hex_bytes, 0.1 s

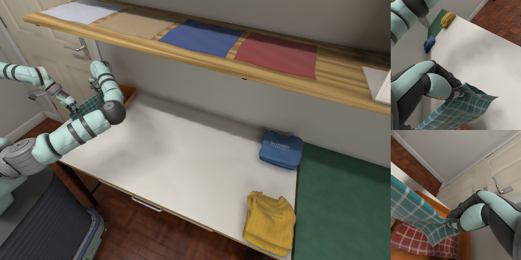R -492 678 885, 1 99 11, -82 -5 56, 0, tips 12 32 105, 18 41 105, 4 40 105. L -548 678 709, 3 100 3, -97 2 26, 0, tips 12 -33 105, 18 -42 105, 3 -39 106. Base. Camera 1641, 4 74 67, 100 -5 0

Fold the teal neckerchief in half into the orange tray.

77E8118097F67E2826FF28008008008008008008008008007897E97FE8177D87EDFFF800800800800800800800800800800800800
